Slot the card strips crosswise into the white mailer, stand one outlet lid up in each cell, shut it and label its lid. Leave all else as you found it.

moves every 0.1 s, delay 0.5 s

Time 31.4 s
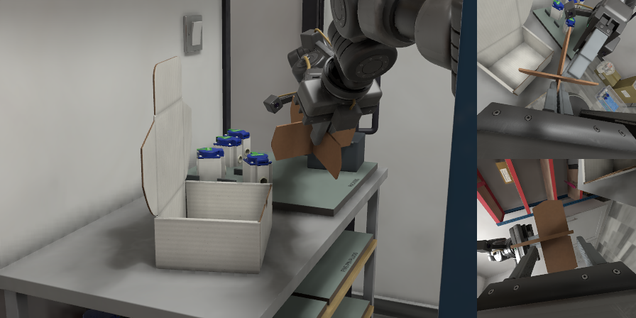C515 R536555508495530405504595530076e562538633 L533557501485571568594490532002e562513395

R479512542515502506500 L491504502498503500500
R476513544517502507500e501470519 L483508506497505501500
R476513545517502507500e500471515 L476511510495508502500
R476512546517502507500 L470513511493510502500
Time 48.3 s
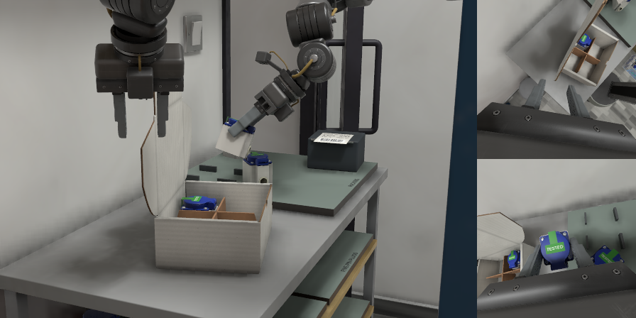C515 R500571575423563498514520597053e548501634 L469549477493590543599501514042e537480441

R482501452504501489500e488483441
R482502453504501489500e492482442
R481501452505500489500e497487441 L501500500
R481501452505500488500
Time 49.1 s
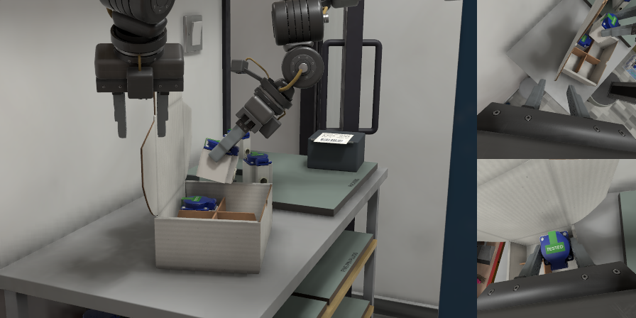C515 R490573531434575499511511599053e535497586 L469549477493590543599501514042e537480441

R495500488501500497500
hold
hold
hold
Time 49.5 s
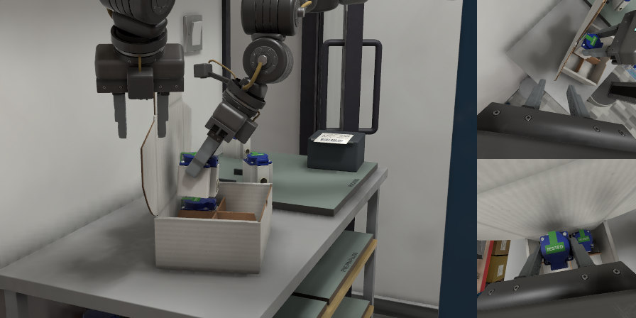C515 R482574511448585505514502599053e539496561 L469549476493590543599501514042e537480441

hold
hold
R499505501
R497512502
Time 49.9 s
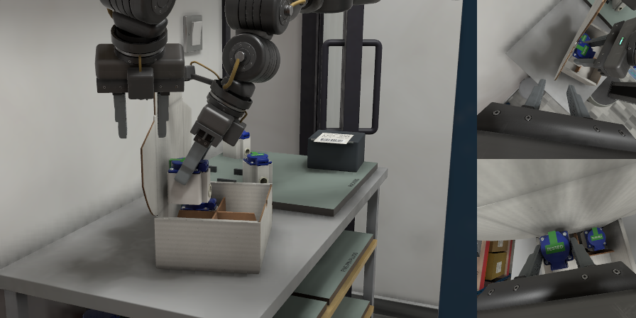C515 R480574508451587506514501599053e541497555 L469549476493590543599501514042e537480441

R497521502
R497528502
R498532501
R499530500
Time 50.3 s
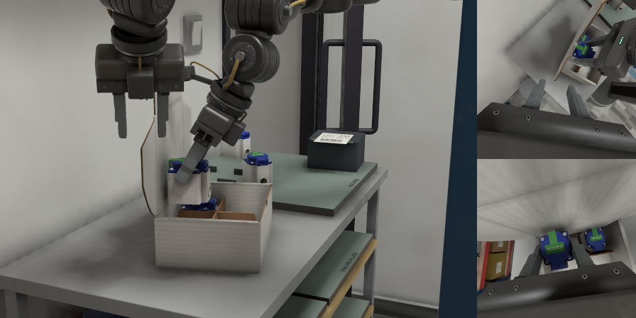C515 R480574508451587506514501599053e541497555 L469549476493590543599501514042e537480441

R501528500
R501525500
R500519500
R500513500
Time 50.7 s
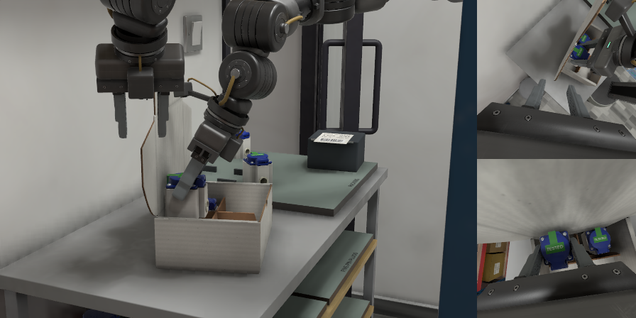C515 R479586509451587506514500599053e543505553 L469549477493590543599501514042e537480441

R500507500
R501502500500500500510
R501501500500500500506
hold
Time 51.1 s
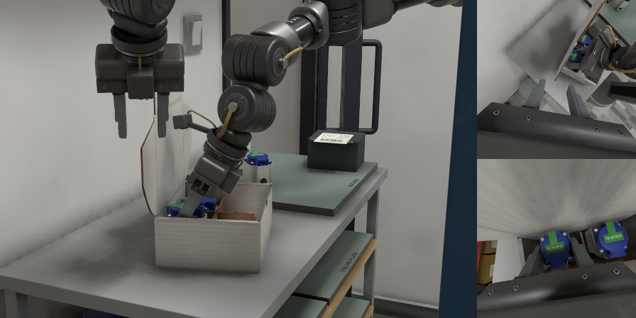C515 R479596509451587506514501599053e546512550 L469549476493590543599501514042e537480441

hold
R500498500
R501493500
R501486500
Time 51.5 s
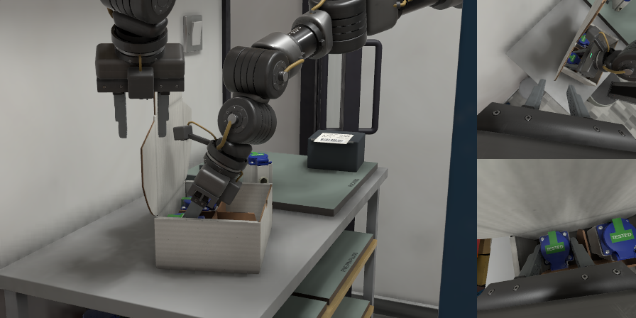C515 R479598509450587507514500599053e546513550 L469549476493590543599501514042e537480441

R503476500
R504468502500501500500
R507469509500503500500
R509475518501507500515
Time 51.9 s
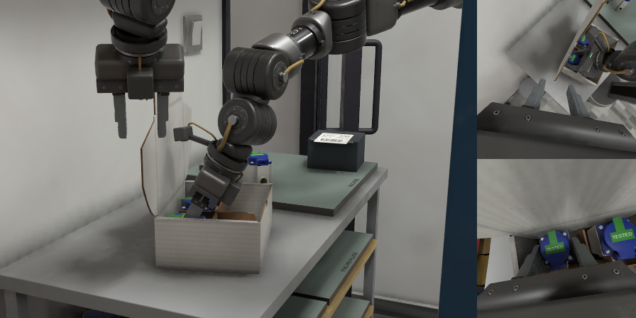C515 R479598509451587507514500599059e546512550 L469549476493590543599501514042e537480441

R512485531501511501500
R515493541501515501500e491493527
R517497547501517501500e492490525
R518498548501518500500e493483522
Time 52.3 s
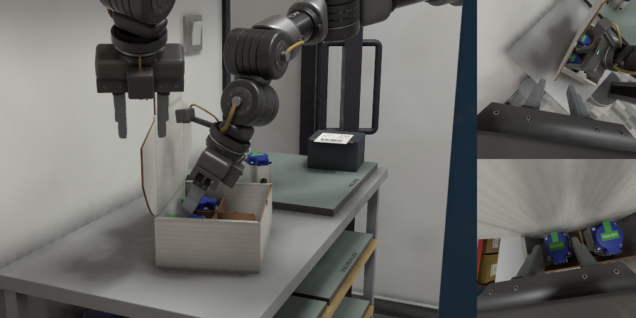C515 R480587509450587507515501599059e542505556 L469549476493590543599501514042e537480441

R519498549501519500500e494479519
R519498550502519501500e495476517
R519497550502518501500e496475515
R520497550502518500500e498475514 Le500500500
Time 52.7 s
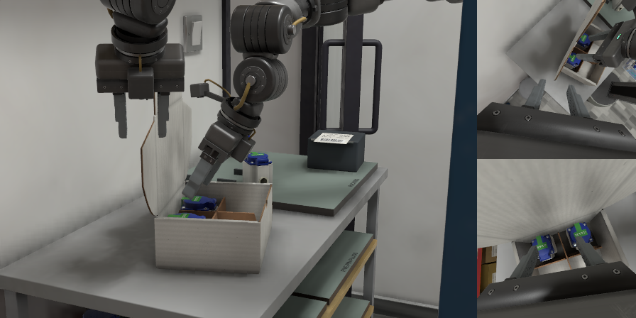C515 R486581523451586516531500595074e538501566 L469549476493590543599501514042e537480441

R520498549501519500500e499474512
R519498549501519500500e500473510
R519498549501519501500e501474509
R520497549502518501500e500483516
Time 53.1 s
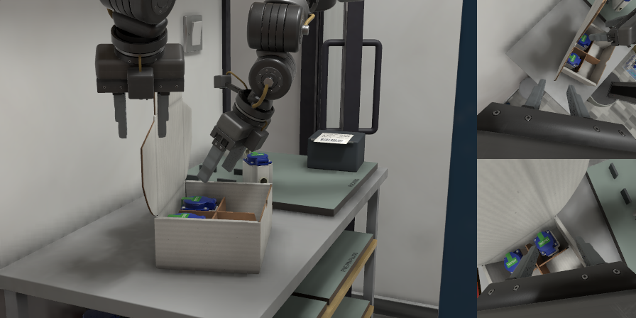C515 R494580546456584531557500582074e536491574 L469549476493590543599501514042e537481441

R520497548502518500500e500487519
R520497548501518500500e501487521
R519498544501517501500
R516497539501515501500
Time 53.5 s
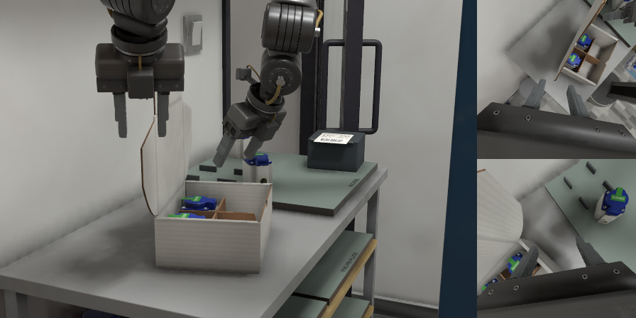C515 R502579566465583542577500564074e536480579 L469549477493590543599501514042e537480441

R511498529501511500500
R507499517500507500500
R504500507
hold
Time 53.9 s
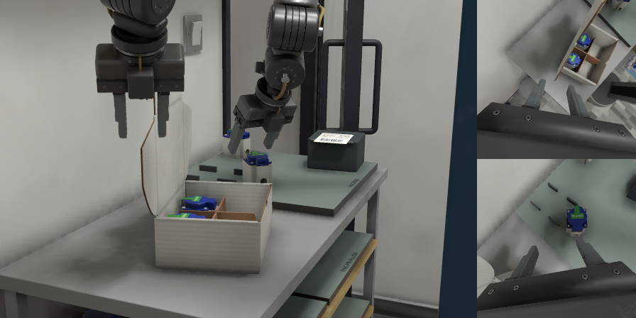C515 R511578586475582551590500543074e536476588 L469549477493590543599501514042e537481441

hold
hold
hold
hold
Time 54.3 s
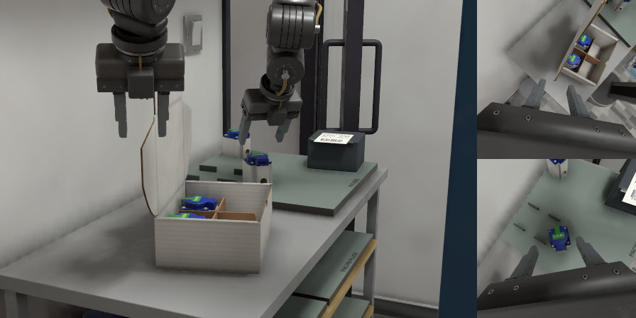C515 R514577594481582554595501532074e536475595 L469549477493590543599501514042e537480441

hold
R500499501
hold
hold
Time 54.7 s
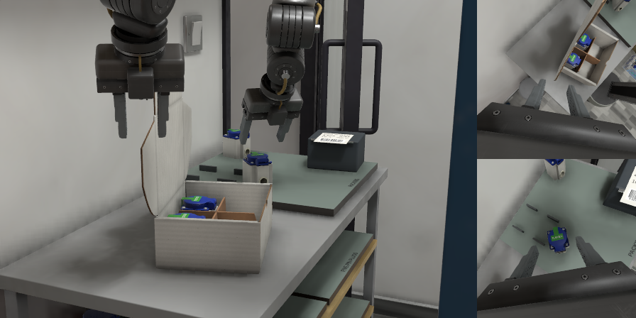C515 R514578594481582554595501532074e536476595 L469549477493590543599501514042e537480441

hold
R500504501
R499509503
R498518506501500499500
R497526508
R497530510
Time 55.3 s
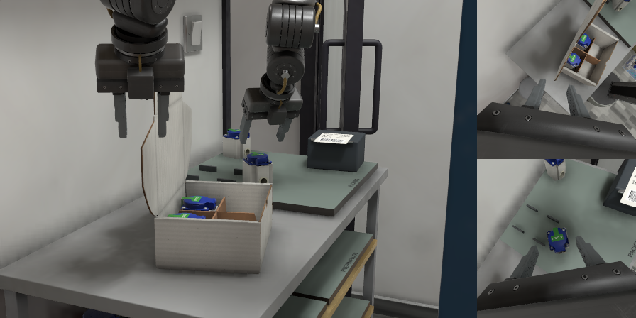C515 R514577595481582554595501532074e536475595 L469549477493590543599501514042e537480441

R497528512
R497520510
R499512507
R499505503
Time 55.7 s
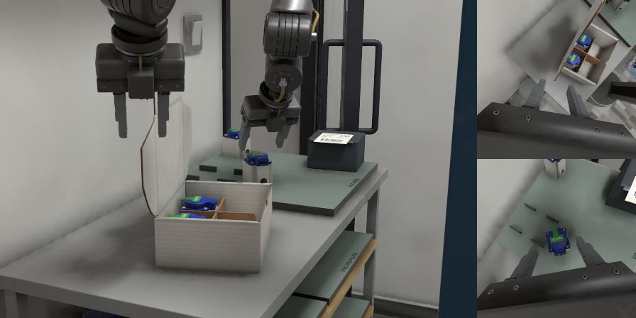C515 R513586597482582555595499532074e536481595 L469549476493590543599501514042e537480441

hold
hold
R501500500500500500474
hold
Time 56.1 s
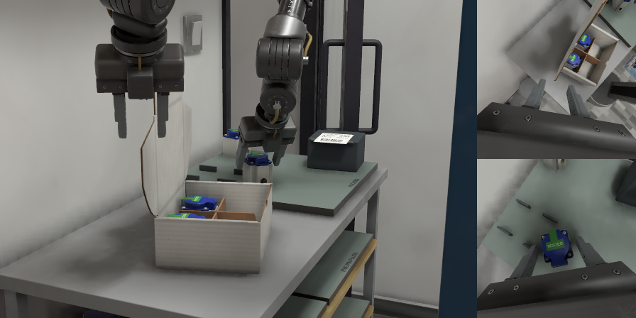C515 R512594601482582555595500532074e536489597 L469549477493590543599501514042e537480441

hold
hold
hold
hold
R500499500500500500494
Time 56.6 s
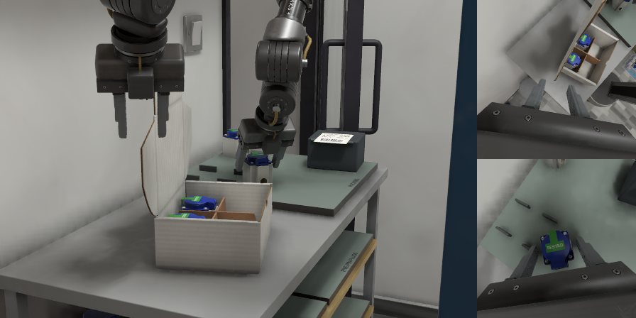C515 R512594601482582555595500532063e536489597 L469549476493590543599501514042e537480441

R500494500e500492498
R500486500
R500472499
R500461498500500500500
R499456492500498500500
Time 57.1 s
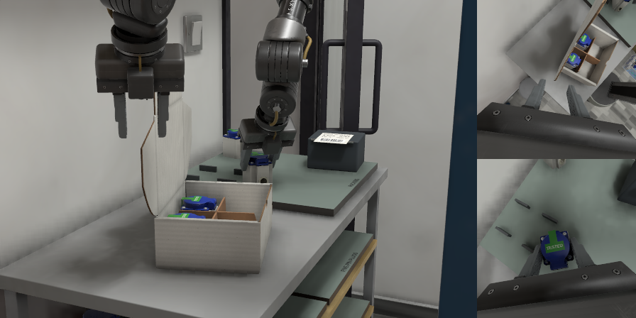C515 R512594601482582555595500532053e536489597 L469549477493590543599501514042e537480441

R498457483500494500500
R496467468500489500500
R493478455500485500500e502481469
R492486448500483500500
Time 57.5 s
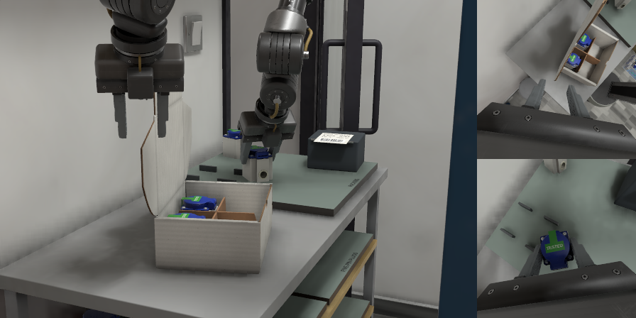C515 R512586601482582555595500532053e536480598 L469549477493590543599501514042e537480441

R492489446500482500500
R493491448500482500500
R493492448500482500500
R493494448500482500500e505496467
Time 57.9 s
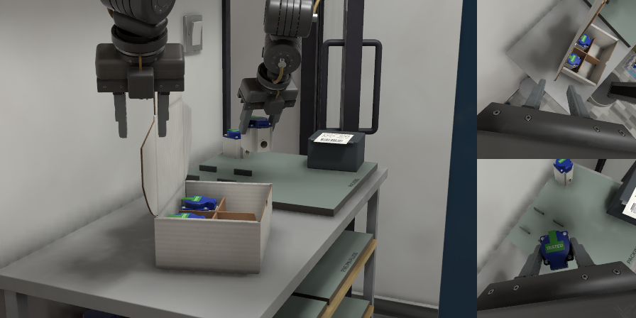C515 R511570591475582552590500543053e537469592 L469549477493590543599501514042e537480441

R493497446500482500500e506497466
R493501446500482500500e506501468
R493504446499482500500
R493508447499482500500
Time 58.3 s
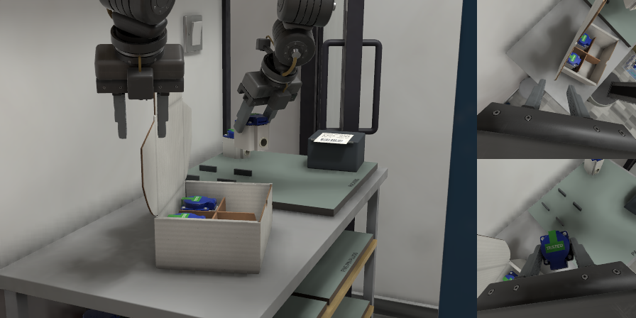C515 R507565566462582543574499567053e539466578 L469549476493590543599501514042e537480441

R493510448499482501500e504515475
R494512447500482501500e503521478
R494512447500482500500e502524482
R495511449499483500500e501526485
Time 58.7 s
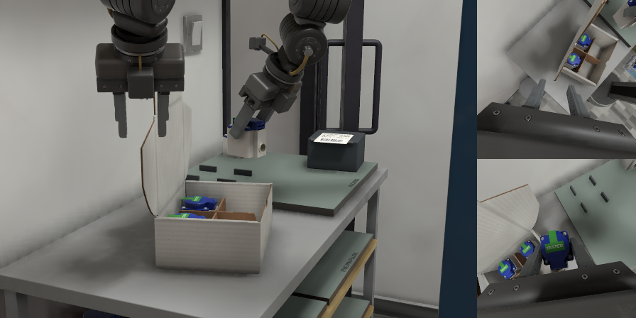C515 R504566543452582531554499584053e541466564 L469549476493590543599501514042e537480441

R495509456499486500500e500527491
R496507469500490500500
R498505482500493500500e500514497
R499502492
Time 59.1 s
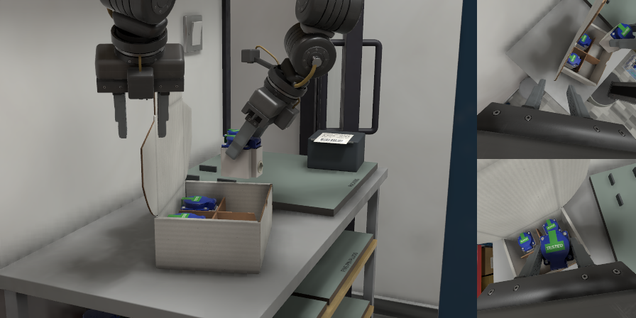C515 R501570523446582520533499594053e543475554 L469549477493590543599501514042e537480441

hold
hold
hold
hold
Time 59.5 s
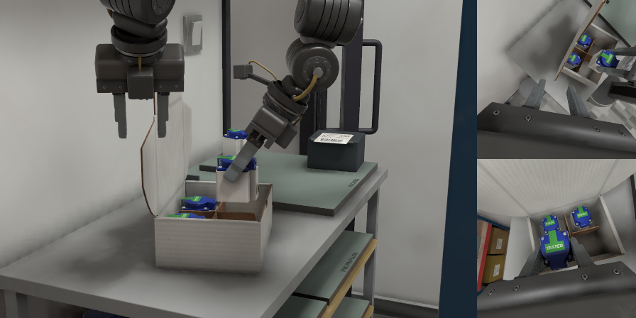C515 R499573507444582509515499599053e543483550 L469549476493590543599501514042e537480441

R499505502500500501500
R498512503
R497521503499500502500e498522504 Le500500500
R497527502e498529505
R498531502e499536506
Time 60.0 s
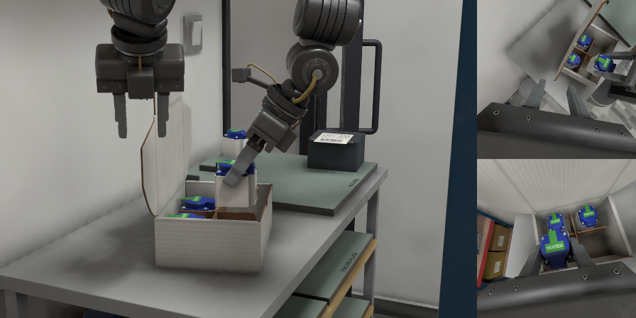C515 R499574505444582508514500599053e543484550 L469549476493590543599501514042e537480441

R498530500e501537505
R497528500e502535506
R496525501e503529504
R496519502e503521503
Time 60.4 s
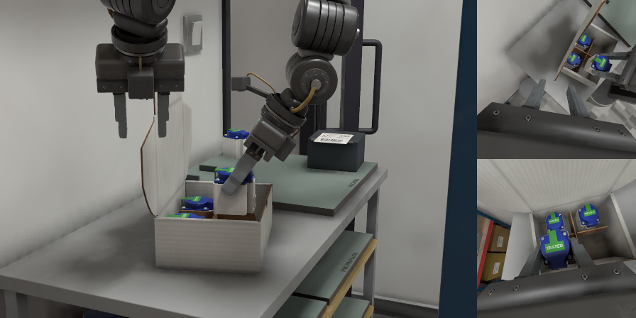C515 R498582506442581508514501599053e542492552 L469549476493590543599501514042e537480441

R498513501e502515503
R500506500
R500502500500500501510
R501500500500500500506
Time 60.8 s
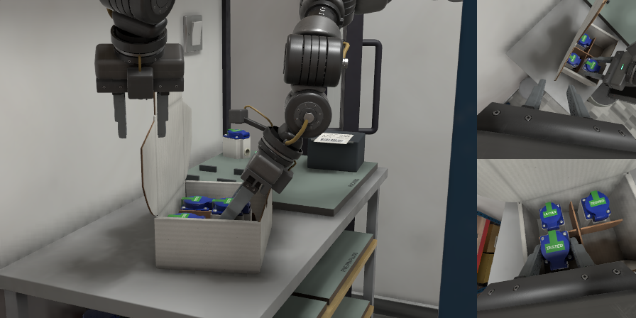C515 R496594507442581508514500599053e543506554 L469549476493590543599501514042e537480441

hold
hold
hold
R501494499
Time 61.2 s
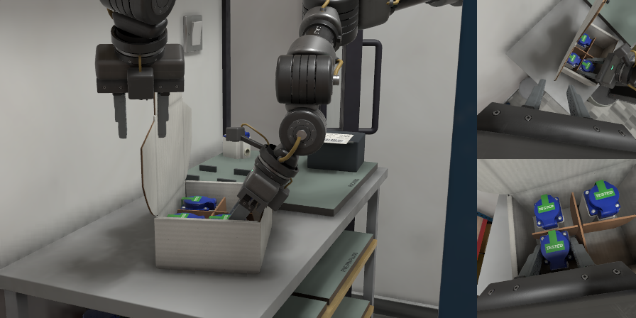C515 R496598507442581508514500599053e544510554 L469549476493590543599501514042e537480441

R502486499
R503475500
R504468502
R504470509500502500500
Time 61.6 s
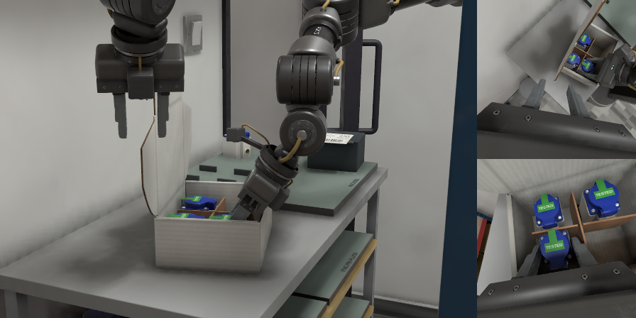C515 R496598507442581508514500599059e544510554 L469549476493590543599501514042e537480441

R504477520500503500515
R503486534500504501500e491480522
R502494546500505501500e491473525
R502498552501506500500e491474527
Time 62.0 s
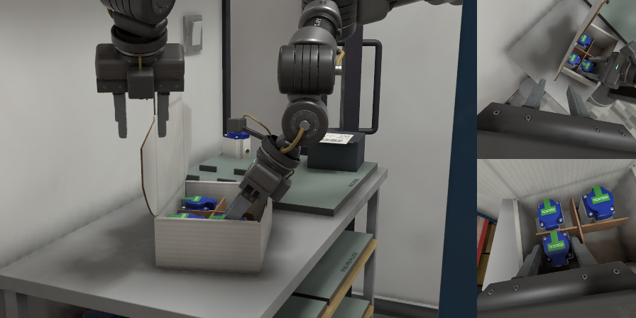C515 R497590507442581507514501599059e542504556 L469549476493590543599501514042e537480441

R503499555501506500500e492478530
R503499554501506500500e494485533
R502498555500507500500
R502498555500507500500
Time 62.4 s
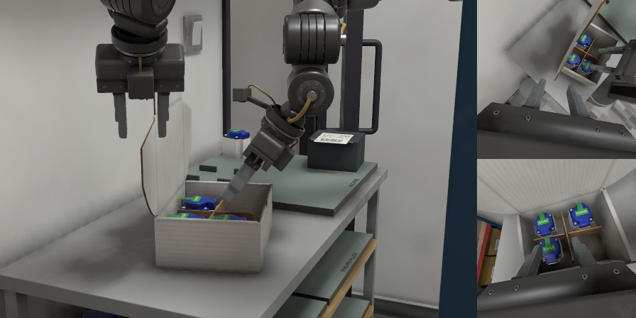C515 R498582520441580510519501598074e538495565 L469549476493590543599501514042e537480441

R502499555501506500500
R503499554501506500500
R503498555501506500500e502494541
R503498554500506500500e504493542
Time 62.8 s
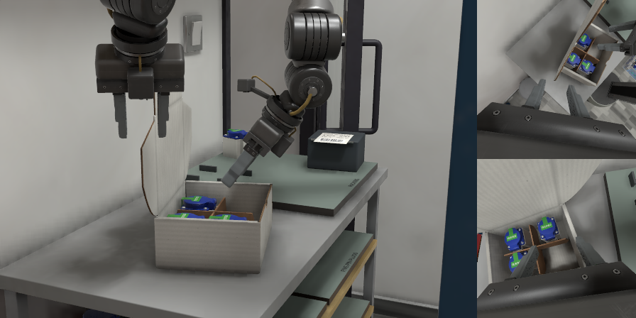C515 R499581540442580516527500596074e535488579 L469549476493590543599501514042e537480441

R502498554500506500500e506494543
R502498554500506501500
R503499554501507501500
R503498554501507500500
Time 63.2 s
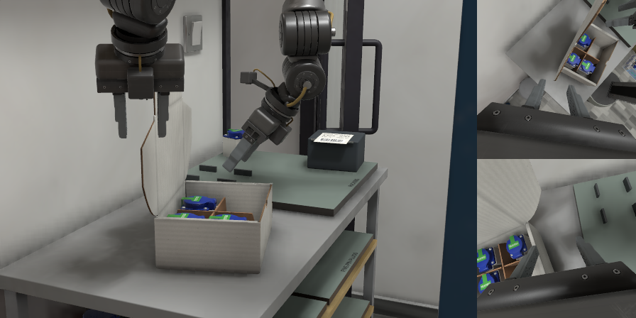C515 R500581563444580521535500594074e536487597 L469549477493590543599501514042e537480441

R503498554501506500500
R503498554500506501500
R503498554500506501500
R503498554500506500500e529504547
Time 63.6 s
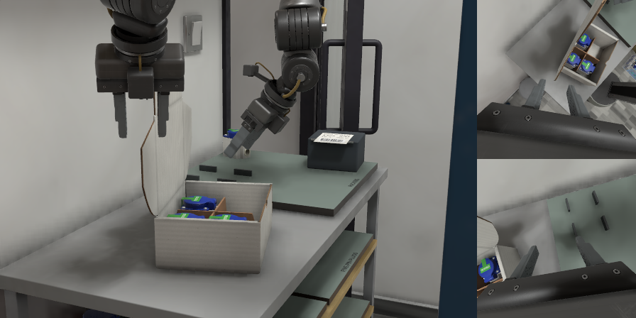C515 R502580589445579527545500589074e540485616 L469549477493590543599501514042e537480441

R502498555501506500500e532509546
R502498555501506501500
R503498554500506501500
R503498553500506501500e534507536
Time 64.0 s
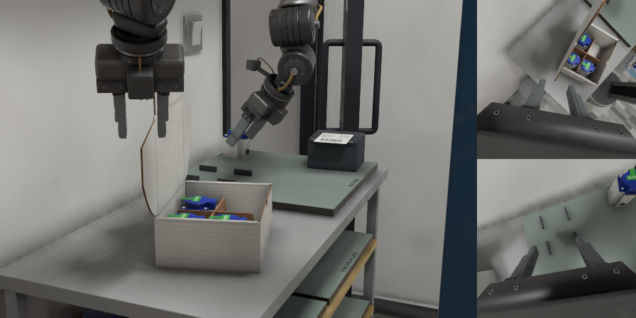C515 R503579609447579532552500586074e548484635 L469549476493590543599501514042e537480441

R503498553500506501500e534507532
R503498551501506500500e529505525
R502498543501505500500e523502518
R502499532500504501500e517500513
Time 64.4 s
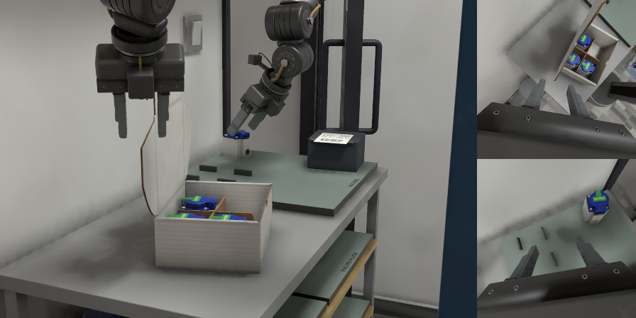C515 R504579632450578537559500581074e562486654 L469549477493590543599501514042e537480441

R502500520
R501499509500501500500
hold
hold
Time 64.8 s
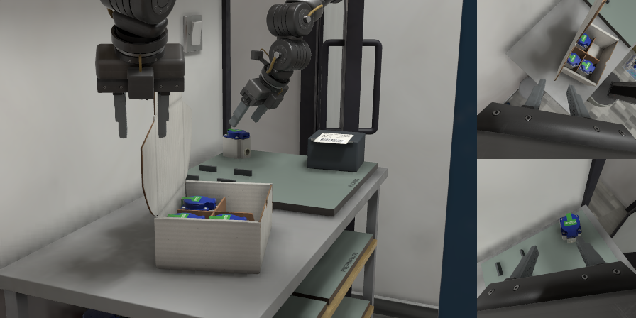C515 R505578656453578542567500575074e574489664 L469549477493590543599501514042e537480441

hold
hold
R499504501
R497510502
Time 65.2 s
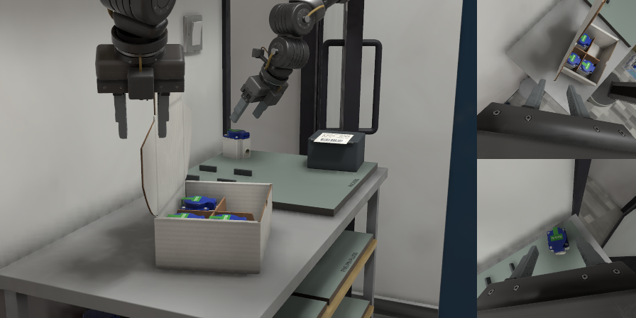C515 R505578662454578543568500573074e577488666 L469549477493590543599501514042e537480441

R495518504
R493525506
R492529507500501500500
R492527508
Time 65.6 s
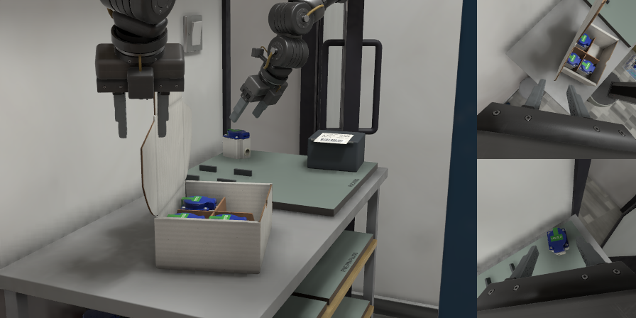C515 R505578662454578543568500573074e577489666 L469549477493590543599501514042e537480441

R493520507
R495512505
R497505502
hold
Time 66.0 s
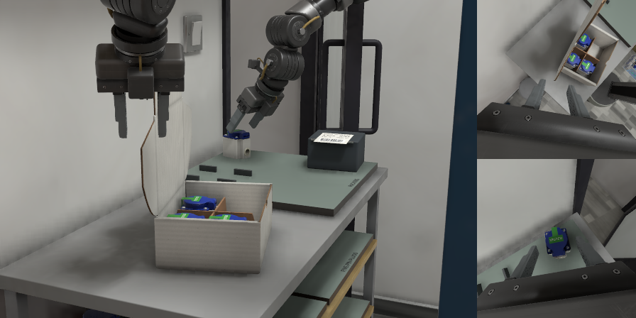C515 R502588664454578543569500573074e574494664 L469549477493590543599501514042e537480441

hold
R500499500500500500474
hold
hold
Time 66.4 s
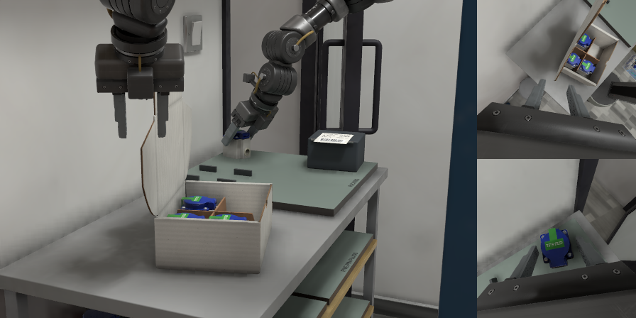C515 R500594666455578543569500572074e572498662 L469549477493590543599501514042e537480441

hold
hold
hold
R501499500
R501493500501500500494
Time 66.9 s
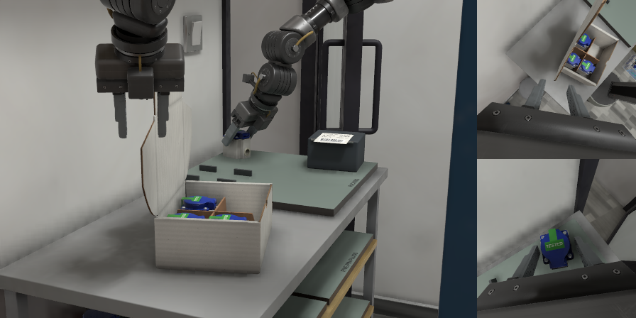C515 R500594666455578543569500572053e572498662 L469549477493590543599501514042e537480441

R500485500
R500471499e504483506
R501460498e507478507
R501456490499498500500e507476507
R501460479499496500500
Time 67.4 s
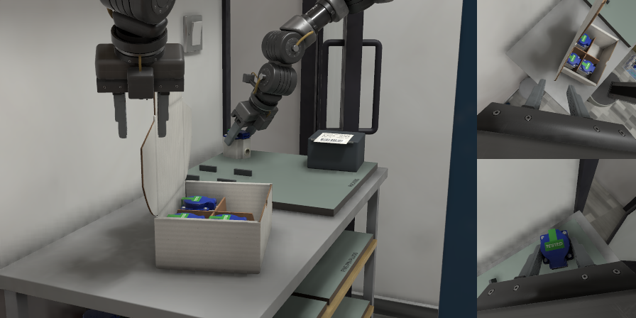C515 R500593666455578544569500572053e572497663 L469549477493590543599501514042e537480441

R502473464499493500500
R502485452499491501500
R502492445499489500500
R502495443499489500500e481494484
